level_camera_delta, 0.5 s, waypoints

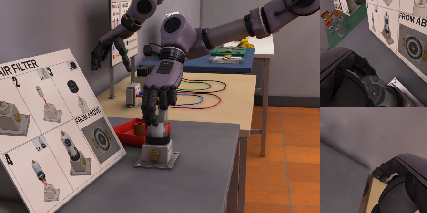R -151 237 1565, 0 100 0, -94 0 34, 96, tips 15 -12 123, 26 105 124, 5 106 125, -16 106 122, -40 102 103. L -8 300 1180, 1 100 1, 40 -1 92, 44, tips 16 -17 124, 23 -75 125, 5 -76 126, -11 -40 61, -27 -38 56. Base. Camera 410, 0 23 97, 100 0 0

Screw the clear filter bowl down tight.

R500500500t500500500 L501500500500629501486t499494499i500504499m500506499r500499496l500499497
